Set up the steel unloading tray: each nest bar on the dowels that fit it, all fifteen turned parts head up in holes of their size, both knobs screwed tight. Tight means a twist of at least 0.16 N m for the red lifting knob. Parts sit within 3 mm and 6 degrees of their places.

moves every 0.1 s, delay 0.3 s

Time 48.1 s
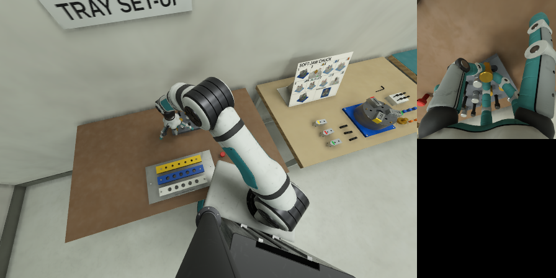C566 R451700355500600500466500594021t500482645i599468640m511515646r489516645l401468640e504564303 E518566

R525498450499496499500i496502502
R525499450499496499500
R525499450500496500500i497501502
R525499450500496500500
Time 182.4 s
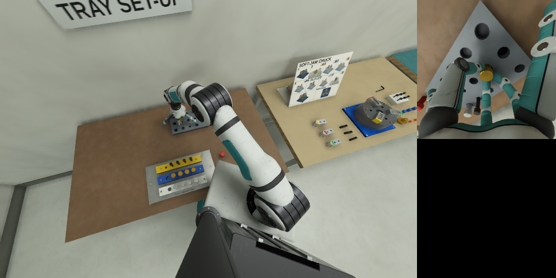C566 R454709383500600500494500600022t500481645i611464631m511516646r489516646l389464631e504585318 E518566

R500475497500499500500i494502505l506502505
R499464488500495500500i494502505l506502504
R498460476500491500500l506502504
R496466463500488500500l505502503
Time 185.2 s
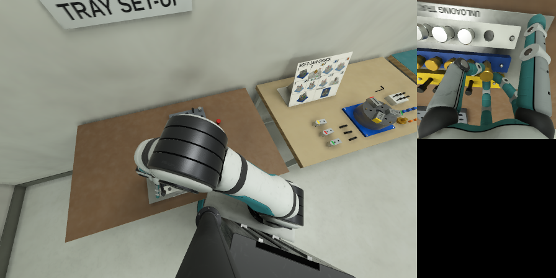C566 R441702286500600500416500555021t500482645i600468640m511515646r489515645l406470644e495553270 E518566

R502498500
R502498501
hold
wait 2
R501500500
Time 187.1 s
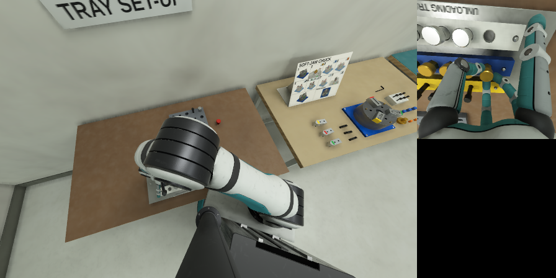C566 R442707286500600500417500556021t500482645i600468640m511515646r489515645l406470644e492556271 E518566

R501500500t500499500m500501500r500501500
hold
Rt500500499m500500499r500500499
Rt500499499m501500499r499500499
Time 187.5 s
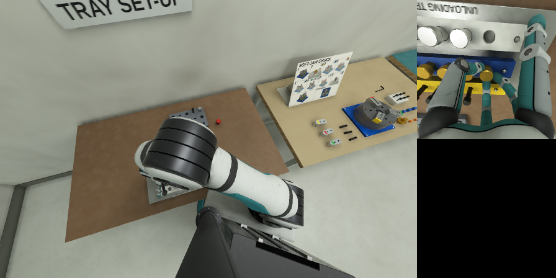C566 R441708286500600500417500556024t500480646i600468640m512516646r488516646l406470644e491558272 E518566

Rt500498499m501502499r498502499
Rm501502500
Rt500499500m501501500r499501500
Rt500499501i505498496m502502501r499502501l493498495
Rt500498502i509497493l489497493
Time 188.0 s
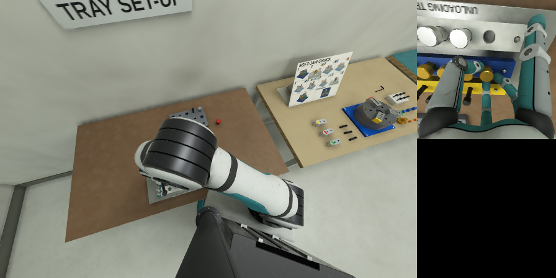C566 R441709286500600500417500556027t500478644i600468640m513518645r487517645l406470644e491558272 E518566

R501500500t500498502i507498495r499502501l489496492
Rt500498501l490496492
Ri505499496m501501500l496498496
Rt500499500i506498495l495499496
Ri505498495
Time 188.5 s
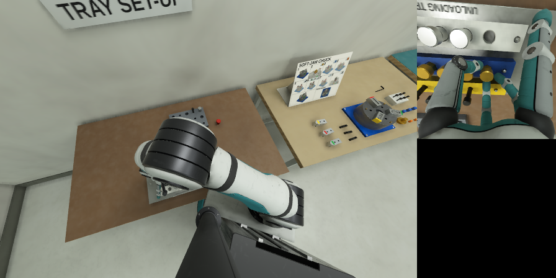C566 R442709286500600500417500556032t500476646i605466636m514520646r486519646l396466637e491558272 E518566

Rl495499496
R501491501i503499497
R502477503i503499498l496499497
R505469513500502500500l496499496
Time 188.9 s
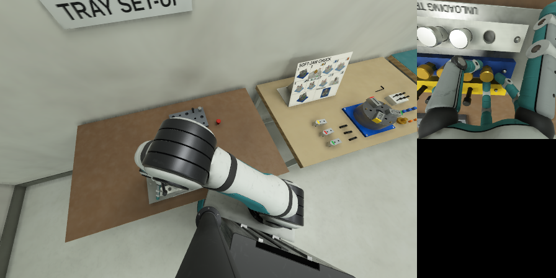C566 R442709286500600500417500556034t500475646i610464632m515521646r485520646l394466635e491558272 E518566

R510471530500504500500i502499498
R513479543500506500500l496498496
R514487549500506500500l498499498
R514492551500506500500l496498496
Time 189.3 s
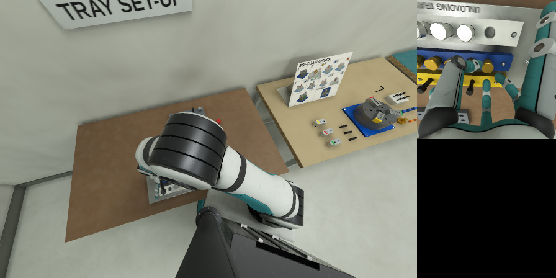C566 R443699291500600500418500558034t500475647i611464630m515521646r485520646l390465632e499551274 E518566

R515496551501506499500l498499498
R515498551501506500500
R515499551501506500500
R515499551501506500500
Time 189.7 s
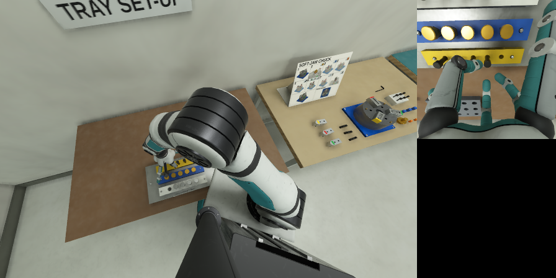C566 R448694311500600499424500565034t500475647i613463629m515521646r485520646l388464630e504551283 E518566

R515499551500507500500
R515499550500507500500
R515499550501506500500
R515499550501506500500
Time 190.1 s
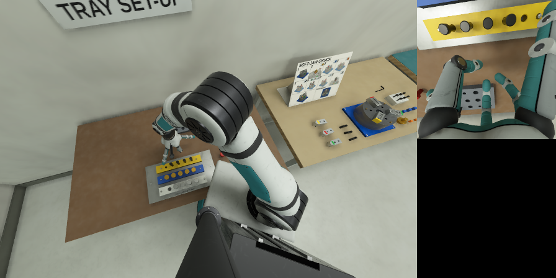C566 R454694331500600500429500571034t500475647i613463629m515521646r485520646l387463629e506553291 E518566

R515499550501506500500
R515499550501506500500
R515499550501506500500
R514499550500506499500
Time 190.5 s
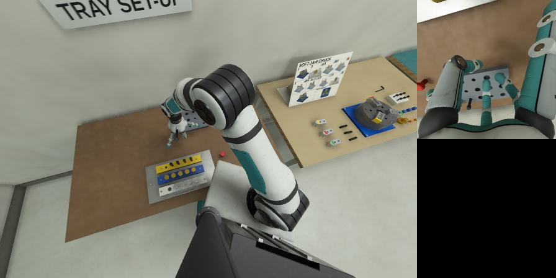C566 R460694353499600499437500577034t500475647i613463629m515521646r485520646l387463629e509558302 E518566

R514499550500506500500
R515500550501506500500
R515501550501506500500
R513503544501506500500
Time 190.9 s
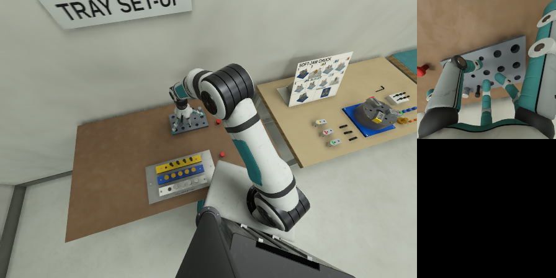C566 R467694378500600499445501584034t500475647i613463629m515521646r485520646l387463629e513569315 E518566

R511506535501505500500
R507506522
R503503509
hold
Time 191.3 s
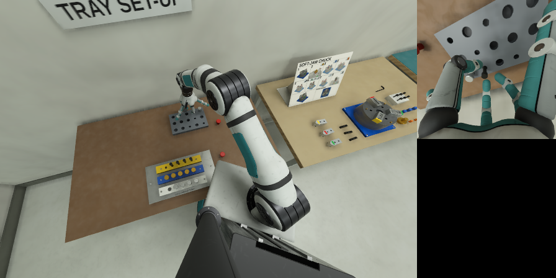C566 R473695399500600499453501588034t500475647i613463629m515521646r485520646l387463629e516581324 E518566

hold
hold
hold
hold
